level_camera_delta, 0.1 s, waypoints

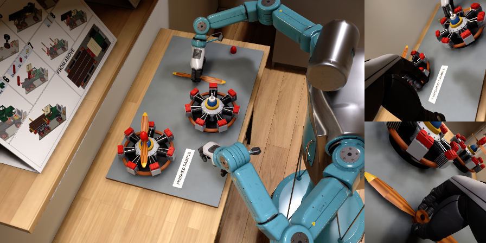R -27 1399 1265, 0 100 0, -31 0 -95, 24, tips 15 28 125, 21 67 126, 4 67 125. L 19 1212 707, 0 100 -1, 60 -1 -80, 63, tips 15 -8 124, 21 -86 125, 4 -86 126. Base. Camera 1427, -6 81 59, 100 7 0

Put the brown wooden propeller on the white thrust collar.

R500500500499500500493t500504500i500495500m500496500 L500500501500500500501t500500500i500500500m500500500 B500500500
